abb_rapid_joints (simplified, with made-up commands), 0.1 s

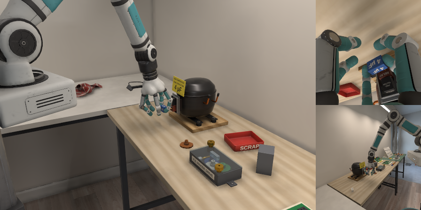R joints -4 44 109 -13 19 33, 596 17 88, 16 -6 -98, 94 -30 18, 53, tips 0 -34 144, 27 -9 143, 24 25 145, -24 25 145, -27 -9 143. Torso joints 831. Base. Camera -208 -804 550, 65 67 -36, 71 -71 -3
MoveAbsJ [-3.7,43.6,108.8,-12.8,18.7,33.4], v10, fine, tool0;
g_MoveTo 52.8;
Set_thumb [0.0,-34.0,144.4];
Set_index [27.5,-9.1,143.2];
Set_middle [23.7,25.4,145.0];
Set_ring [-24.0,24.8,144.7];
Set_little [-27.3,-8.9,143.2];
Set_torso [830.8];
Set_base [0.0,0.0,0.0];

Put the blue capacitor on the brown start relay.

MoveAbsJ [-3.6,44.3,108.0,-13.3,18.7,37.3], v60, fine, tool0;
g_MoveTo 38.4;
Set_thumb [0.0,-34.2,144.5];
Set_index [26.8,-9.1,143.2];
Set_middle [17.2,24.1,143.6];
Set_ring [-17.1,23.0,143.3];
Set_little [-27.4,-8.9,143.3];
Set_base [0.1,-0.1,0.0];
